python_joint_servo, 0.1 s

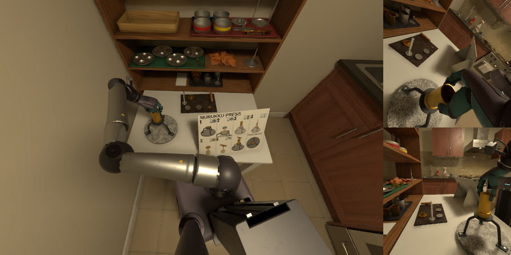R joints -66 80 -84 67 42 96 100, 542 200 224, -1 -1 -100, -21 -98 1, 43, tips 16 17 124, 24 75 126, 6 75 126, -10 43 56, -22 42 51. Torso joints 724. Base. Camera 8 136 834, 49 -16 -86, -31 -95 0
arm.servo_j([-1.149, 1.399, -1.473, 1.169, 0.738, 1.680, 1.747])
arm.gripper.move(0.043)
arm.move_thumb(0.016, 0.017, 0.124)
arm.move_index(0.024, 0.075, 0.126)
arm.move_middle(0.006, 0.075, 0.126)
arm.move_ring(-0.010, 0.043, 0.056)
arm.move_little(-0.022, 0.042, 0.051)
torso.move(0.724)
base.move(0.000, 0.000, 0.000)

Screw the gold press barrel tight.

arm.servo_j([-1.156, 1.398, -1.472, 1.178, 0.733, 1.668, 1.732])
arm.gripper.move(0.044)
arm.move_thumb(0.016, 0.015, 0.124)
arm.move_index(0.024, 0.077, 0.126)
arm.move_middle(0.006, 0.077, 0.126)
arm.move_little(-0.021, 0.042, 0.051)
